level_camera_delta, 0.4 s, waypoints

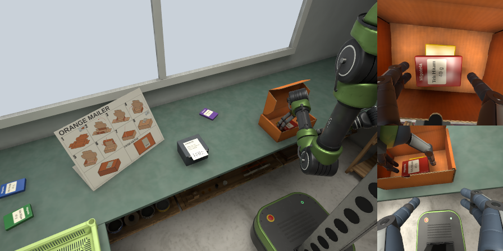R 686 800 830, -29 77 58, 91 3 41, 79, tips 0 -49 145, 12 47 147, -12 48 146. L 558 840 917, -7 98 16, 91 0 41, 111, tips 0 63 145, 12 -67 146, -12 -64 146. Base. Camera 1685, 0 68 73, 100 0 0

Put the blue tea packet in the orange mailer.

R500500500500500500501t500500500i500500500m500500501 L515444467500500500498t500500500i500504500m500502500 B500500500
